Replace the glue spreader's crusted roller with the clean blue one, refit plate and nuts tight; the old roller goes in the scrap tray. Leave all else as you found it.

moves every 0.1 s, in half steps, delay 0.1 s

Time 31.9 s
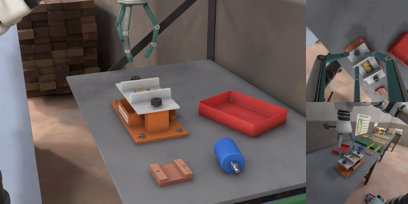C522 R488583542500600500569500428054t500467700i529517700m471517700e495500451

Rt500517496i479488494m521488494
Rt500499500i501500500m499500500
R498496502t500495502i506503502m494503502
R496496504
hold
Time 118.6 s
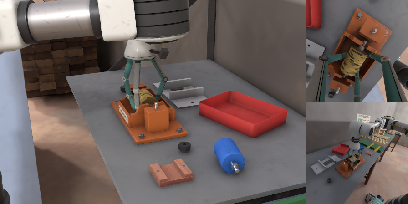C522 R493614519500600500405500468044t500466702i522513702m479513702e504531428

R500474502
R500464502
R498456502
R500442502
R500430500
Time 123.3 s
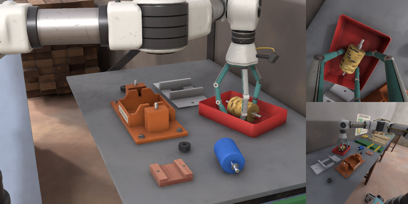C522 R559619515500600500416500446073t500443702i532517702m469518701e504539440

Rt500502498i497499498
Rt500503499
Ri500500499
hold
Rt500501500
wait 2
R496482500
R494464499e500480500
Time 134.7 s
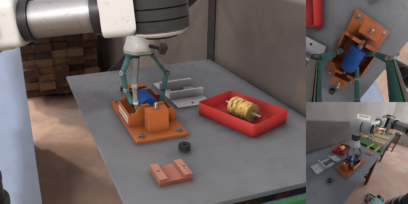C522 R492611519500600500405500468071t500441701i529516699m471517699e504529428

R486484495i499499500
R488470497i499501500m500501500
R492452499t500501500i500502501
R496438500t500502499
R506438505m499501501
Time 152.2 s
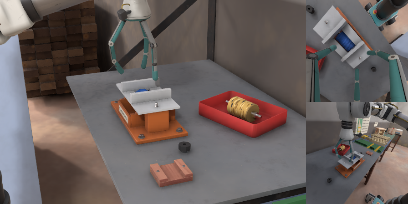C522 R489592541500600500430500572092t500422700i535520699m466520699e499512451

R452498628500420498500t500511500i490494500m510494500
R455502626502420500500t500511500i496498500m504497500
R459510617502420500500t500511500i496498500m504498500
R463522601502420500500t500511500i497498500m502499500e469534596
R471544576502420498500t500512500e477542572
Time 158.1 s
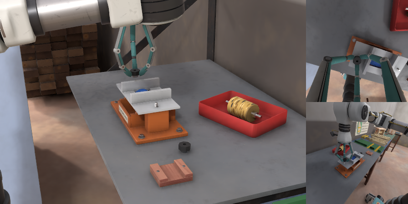C522 R489596541500600501515501401022t500484698i514508699m483510699e503528450

hold
hold
hold
R497502506500488500500e500500500
R499506508500476500500
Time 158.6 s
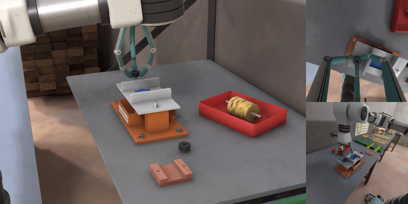C522 R488596541500600500517500401022t500484698i514508699m483510699e503528451

R499508508500476500500
R497506506
R498506502
R498504502
R498506502
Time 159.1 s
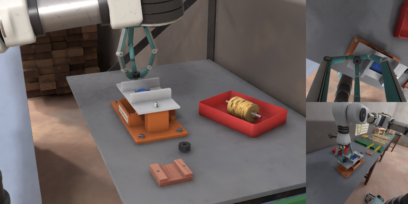C522 R489598542500600500528500404022t500484698i514508699m483510699e503529452

R498506502i478492492
hold
hold
hold
hold
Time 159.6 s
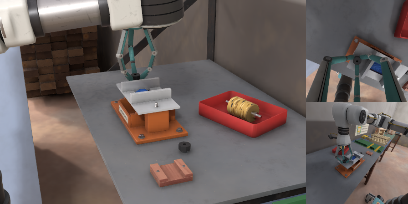C522 R489599542500600500528500404022t500484698i514509699m483510699e503529452

R498504500
R498506500500502500500t500507498i485495495m516492494
R498508500500516500500
R498504502500538500500m517492493
R500500500500578500500t500509498i484494495m518491494e500492496
R500500500500616500500t500510497i482493494m520490493
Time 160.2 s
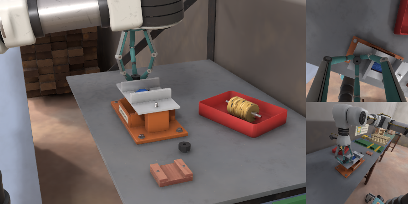C522 R489600542500600500510500401023t500484698i514509699m483510698e503529451

R500500498500644500500t500512496i479492493m521489492
R500500498500656500500t500513496i478492492m523488491e499484494
R500500498500660500500
R498500498500660500500m522489492
R498500498500660500500e498482496
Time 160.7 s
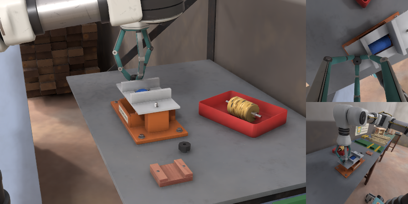C522 R489600541500600500419500441022t500484698i514509699m483511698e503526450

R498500498500660500500
R496500498498660500500
R496500498498660500500e496476498
R494500499500660500500
R494500499500660500500
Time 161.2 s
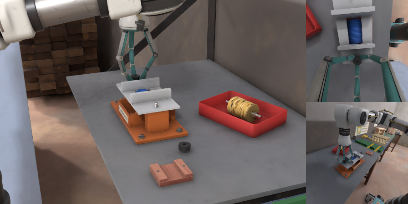C522 R489600541500600500412500547022t500485698i514510699m483511699e502521450

R494502499500660500500e496480500
R496500502500660500500
R496500502500660500500e494474503
R496500504500660500500
R496500504500660500500e491470507
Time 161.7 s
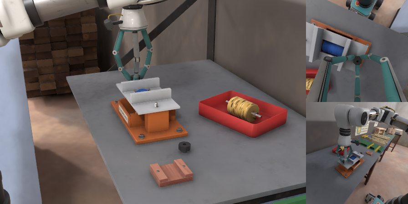C522 R488600541500600501505499600022t500485698i514510699m483511699e501517450

R496500504500660500500
R498500504500660500500t499511496i478492492m522487491e489466507
R498500504500660502500
R500500504500660502500e487464509
R500500504500660500500
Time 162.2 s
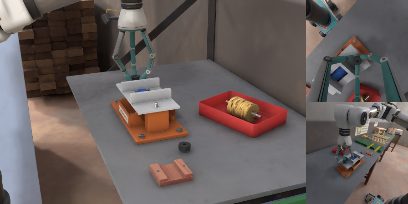C522 R487600542500600501592500540022t500484698i514509699m483511698e499510452

R500500504498660500500
R500500504498660500500e485466509
R502500502500660500500
R502500502500652500500e483464511
R500500500500610500500
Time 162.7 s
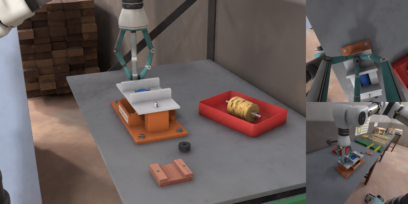C522 R488600542500600500576500435022t500484698i514509699m483510698e495502454

R500500500500562500500
hold
hold
hold
hold
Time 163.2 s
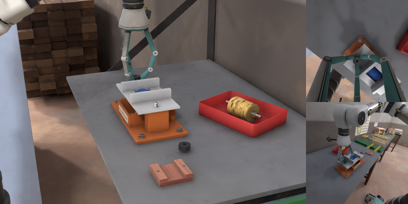C522 R488600542500600500556500417022t500484698i514509699m483510698e494500454

R498500502500498500500t500506499i489496497m511494497
R498500502500496500500t500499500i500500501m500500501
R498500502500484500500i501501500m499500500
R498500502500464500500t500499500i501501500m499501500
R498500500500424500500t500499499i501501499m499501499e510522497
R496500500500386500500t500498500i502501500m498502500
R498500500500358500500t500497500i503501500
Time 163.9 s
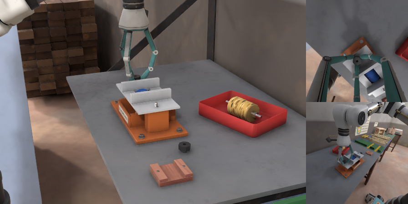C522 R488600542500600500575500434027t500481698i516510699m480511699e496503454

R498498500500348500500t500497500i502501500m499501500e517542491
R498498500500344500500i503502500m501500500
R498496502500344500500t500499500
R496500502500342500500t500499501i502501501m500500501e512536495
R500498502500342500500t500498501i502500500
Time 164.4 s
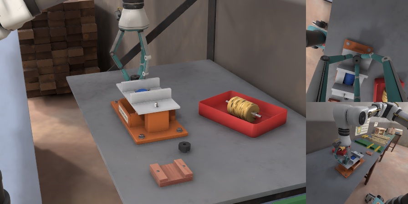C522 R488600542500600500594500533033t500478698i520512699m480512699e499511452

R498498502500342500500m499500501
R498496502500342500500i501500500m499500500e511534493
R498498500500342500500
R498498500500342500500e506524497
R498498500500342500500
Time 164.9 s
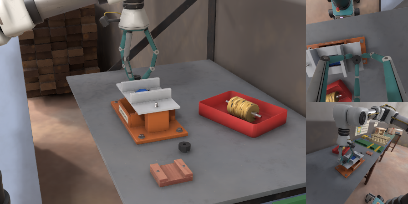C522 R488600542500600500512500599036t500476699i522512700m479512699e501517451

R498498502500342498500
R498498502500342498500e506528497
R498500500500342500500
R498496502500342500500e504522496
R496498502500342500500
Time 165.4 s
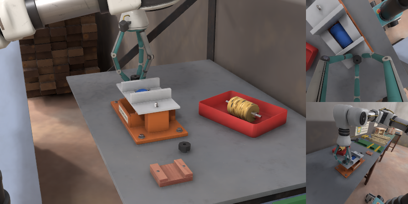C522 R488600542500600500417500555036t500476699i522512700m479512699e502522451

R498498500500342500500
R496498500500342500500e504522496
R498498500500342498500
R498498502500342498500
R498498502500342498500e502516498
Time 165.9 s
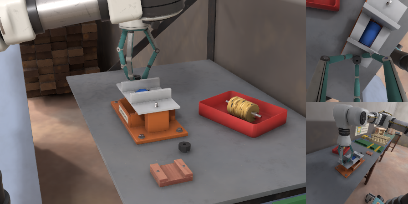C522 R488600541500600500413500450036t500476699i522512700m479512699e503527451

R498498500500342500500
R498498500500342500500
R498498500500350500500e502516498
R498498502500392500500
R498498502500440500500
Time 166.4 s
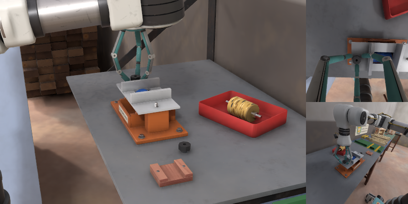C522 R488600541500600500504500400036t500476699i521512700m479512699e503529451

hold
hold
hold
hold
Rt500504500i496497500m504498500
R498498502500502500500
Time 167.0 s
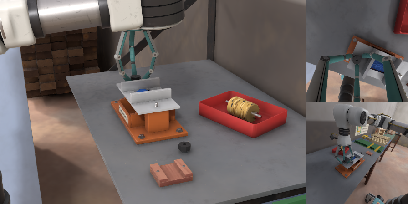C522 R488600541500600500520500402035t500476699i521512700m479512699e503530451

R498498502500504500500t500504500i495497500m504498500
R498498502500508500500t500500501i495498500m504498500
R496498502500518500500t500499500i495498500m504498500
R498500500500536498500t500501500i499500500m500499500
R498500502500576500500t500507498i492496497m508495497
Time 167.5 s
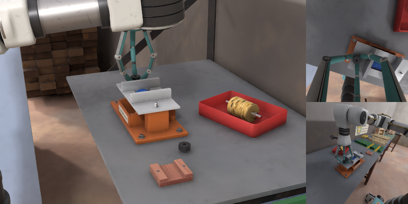C522 R488600541500600500511500401027t500478700i516509700m483510700e503530451

R498500502500614500500t500514496i484491493m515491494e498486502
R498498502500640500500t500517494i478488491m521487491
R496498502498652500500t500513496i482491493m517489493
R496498502498656500500t500514495i480491492m519487492
R498498502500658500500i479490492m520487492e498482500
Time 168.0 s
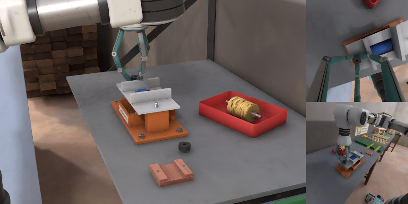C522 R488600541500600500429500430023t500482698i515507699m485510699e503527451

R498498502500658500500
R498498502500656500500i478490492m520486492
R498498502500656500500e496478502
R498498502500658500500
R498496502500658500500i478491492
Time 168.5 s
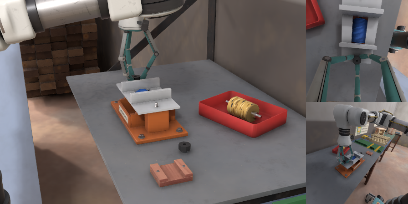C522 R488600541500600500405500532022t500482698i515507699m485511699e502523451

R498498502500658500500e496478500
R500498502500658500500
R500498502498658500500
R500498502500658500500i477492491m519486492e494474501
R500498500500658500500
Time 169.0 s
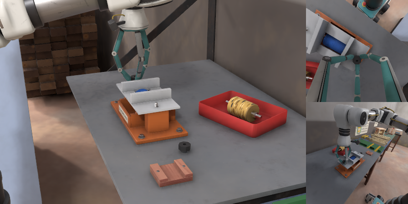C522 R488600541500600500486500599022t500482698i515508699m485510699e501518451

R500498500500658500500
R500498500500658500500e492470501
R500498500498656500500
R500496500498656500500
R500498500500658500500e490468503
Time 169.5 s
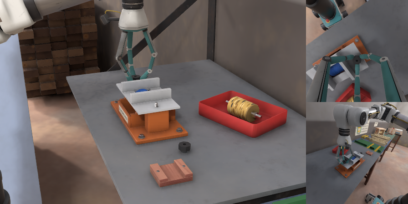C522 R488600542500600500582500557023t500482698i515508699m485510699e499512452

R500498498500658500500
R498498498500658500500e484458503
R498498498500658500500t500514496i477493492
R498498498500658500500
R498498498500650500500e483462507
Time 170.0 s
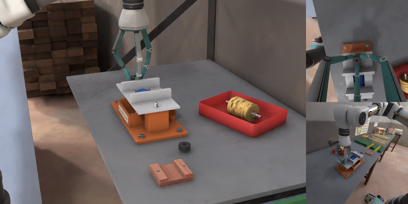C522 R488600542500600501588500452023t500482698i515508699m485510699e496504453

R498498498498608500500
R498498500498560500500
hold
R496498500500506500500
hold
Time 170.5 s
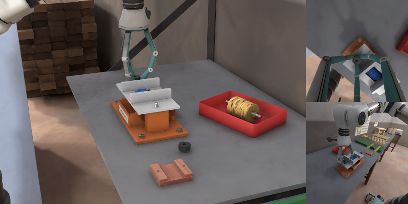C522 R489600542500600500556500417023t500482698i514508699m484509699e495500454

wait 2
Rt500507498i488497496m511493496
R496498500500496500500t500499500i500500501m500500501
R496498500500484500500i501500500m499500500
R496498500500464500500t500499500i501501500m499501500
R498498500500424500500t500499500i501501499m498501499
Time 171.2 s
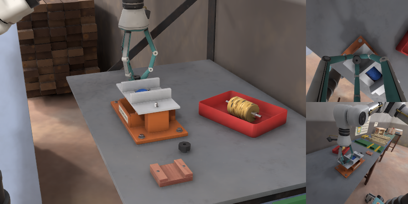C522 R488600541500600500562500421027t500479699i517509700m483510699e495501454

R498498500500386500500t500498500i501501500m498501500e515532493
R498498500500358500500t500497500i502501500m497501500
R498498502500348500500t500498500m498501500
R498498502500344500500t500501500e517544493
R498500502500342500500
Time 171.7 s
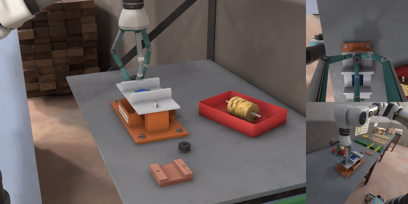C522 R488600541500600500600500501032t500477699i519511700m480511699e498508452

R498500502500342500500e512538497
R498498502500342498500t500499500i502501500
R496498502500342498500
R498498502500342498500t500498501i502501500e508530497
R498500502498342500500i501501500m499501501
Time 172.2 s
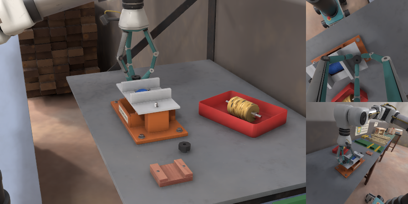C522 R488600541500600501544500590034t500477699i521512700m480512699e500515451

R498498502498342500500
R498498502500342500500t500499500e506526501
R498498502500342500500
R498498500500342500500
R496498502500342500500
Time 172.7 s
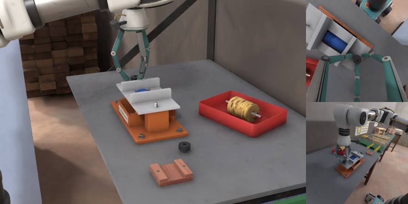C522 R488600541500600500439500579036t500475700i521512700m479513700e502521451

R498498502500342500500e504524498
R498500502500342498500
R498498502500342498500
R496498502500342500500e504522496
R498498502500342500500
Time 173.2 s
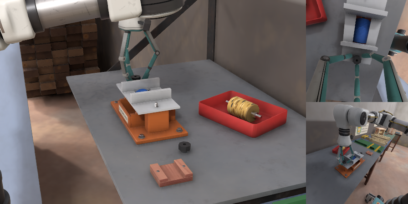C522 R488600541500600500402500481036t500475700i521512700m479513700e502525451

R498498502500342500500e502514500
R498498502500342500500
R498498500500342498500i501500500
R498500500500342500500i502500500
R498500500500350500500i501500500e502516498
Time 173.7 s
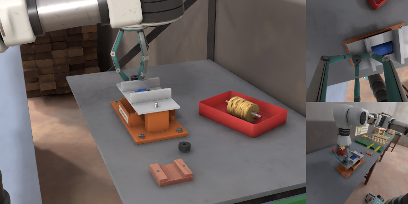C522 R488600541500600500473500404036t500475700i521512699m479513700e503529451

R498498502500392500500
R498498502500440500500
hold
hold
hold
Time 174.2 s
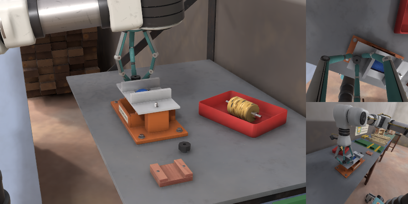C522 R488600541500600500521500402037t500475700i522512699m479513700e503530451

hold
Rt500505500i496498500m505497500
R498498502500502500500
R498498502500504500500t500505500i496498500m505497500
R498498502500508498500t500505500i496498500m505497500
R498498502500518498500t500501500i496498500m501499500
R498498502500536498500i496498500m501499499
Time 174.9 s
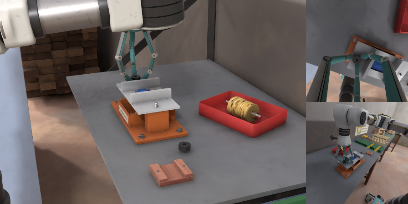C522 R488600541500600500518500402026t500481700i517510700m484510700e503530451

R498498502500576500500t500505499i496498499m506496498
R498498502500614500500t500511497i490494496m514491495e500492496
R498498502500640500500t500514495i486492494m518489493
R498498502500652500500i486491494e498482498
R498498502500656500500t500514495i484490494m518487493
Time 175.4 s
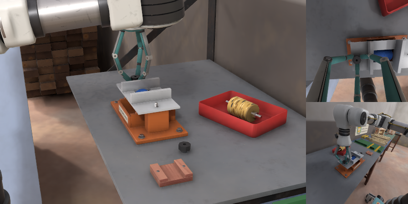C522 R488600541500600500455500411023t500482699i515509699m485510700e503528451

R498498500500658500500t500515495i482489493m520486492
R498498500500658500500t500517495i480487492m521484491e498484496
R498498500500658500500
R498498502500658500500e496474500
R498498502500658500500
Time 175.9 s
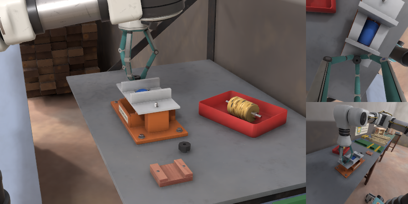C522 R488600541500600500400500500022t500482699i514509699m485510700e502524451

R498498502500656500500
R498498500500656500500e496478500
R500498500498658500500
R498498500498658500500
R498498500500658500500e494474503
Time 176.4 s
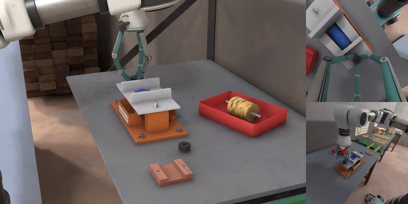C522 R488600542500600500454500589022t500483699i515509699m485510700e501519451

R498498500500658500500
R498498500500658500500
R498498500500658500500e492470501
R498498500500658500500
R498498500500658500500
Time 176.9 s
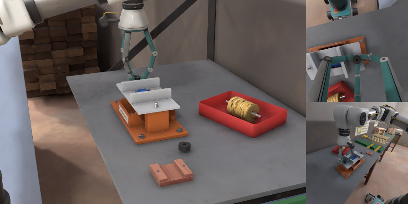C522 R488600542500600500559500581022t500482699i515509699m486510700e500513452

R498498500500658500500e490468505
R498498500500656500500i480487491m520483491
R498498500500656500500
R496498500500658500500
R498498500500658500500e485464507
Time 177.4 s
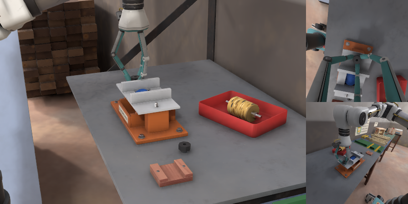C522 R488600541500600500599500484022t500482699i515509699m486510700e498507452

R496498500500650500500
R498498502500608500500
R498498502500560500500
R498498502t500515495i483490493m516486493
Rt500512496i486491494m513487494
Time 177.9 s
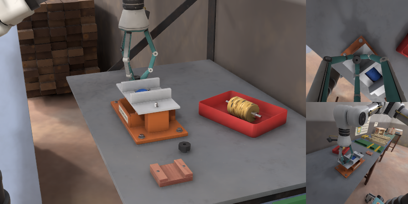C522 R488600541500600500557500418022t500482699i515509699m485509700e496502453

hold
Rt500513496
Rt500507498i493495497m507494497
Rt500501500i500500501m501500500
R496498502500490500500t500499500i501501500m500501500
R496498502500478500500t500498500i501501500m499501500
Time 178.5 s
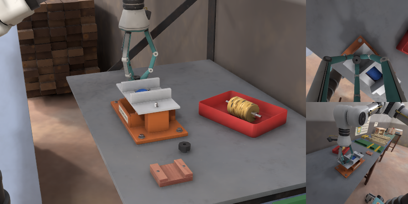C522 R488600541500600500556500417025t500481700i516509700m484510700e496502453

R498498502500446500500t500498500i502500500m498501500e506514497
R498498502500406500500t500497500i502500500m498501500
R498498502500370500500t500496500i505502500m495502500e513532493
R498498502500352500500t500497500i505502500
R498498500500344498500i503502500
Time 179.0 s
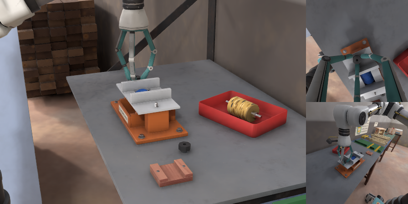C522 R488600541500600500591500459033t500476700i520511700m481511700e497506453

R498498500500342498500m498502500e515540491
R498500500500342500500m498502500
R498500502500342500500e511532493
R498500502500342500500
R498498502500342500500
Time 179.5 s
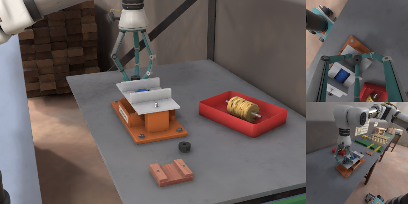C522 R488600541500600500578500563037t500475700i522513700m478513700e500514451

R496498502500342500500e508530497
R498498502500342500500
R498498502500342500500
R498498502500342498500e506528497
R498498502500342498500
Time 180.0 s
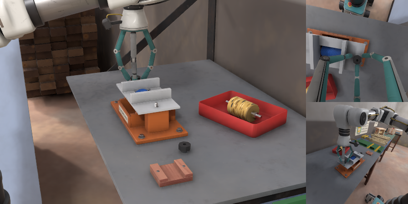C522 R488600541500600500479500598037t500475700i522513700m478513700e502520451

R498498502500342498500
R498498502500342500500e504522500
R498500502498342500500
R498498502500342500500
R496498502500342498500e502518502
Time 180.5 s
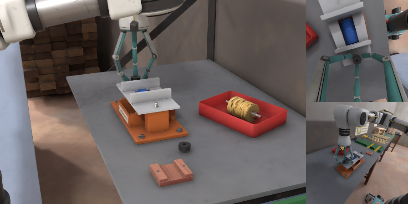C522 R488600541500600500403500524037t500475700i522513700m478513700e502524451

R498498500500342500500
R498498500500342498500
R498498502500342500500e502518500
R498500502500342500500
R500500500500342500500i502500500
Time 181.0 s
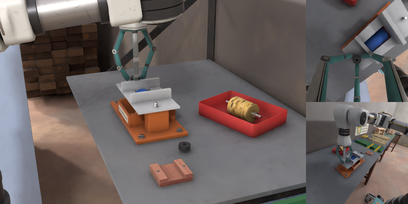C522 R488600541500600500435500424036t500475700i519513699m478513700e503528451

R498500500500342500500i503500501e502516500
R498498502500370500500
R498498502500416500500i501500500
Ri499500500
hold
